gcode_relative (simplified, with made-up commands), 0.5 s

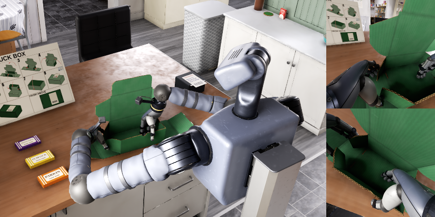R 530 30 984, -45 19 -87, 89 0 -46, 77, tips 18 13 125, 22 106 124, 4 103 125, -12 104 122, -28 103 103. L 605 196 974, -6 -66 -75, -100 9 0, 67, tips 0 -9 120, 22 -94 123, 4 -87 125, -13 -87 122, -28 -90 109. Base. Camera -671 803 2129, 67 -47 -57, -54 -84 6

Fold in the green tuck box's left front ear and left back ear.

T1 G91 G1 X0.0 Y0.0 Z0.0 A0.0 B0.0 C0.0 S81.2
T2 G91 G1 X-4.6 Y-31.9 Z-0.5 A5.5 B-0.4 C0.3 S64.9
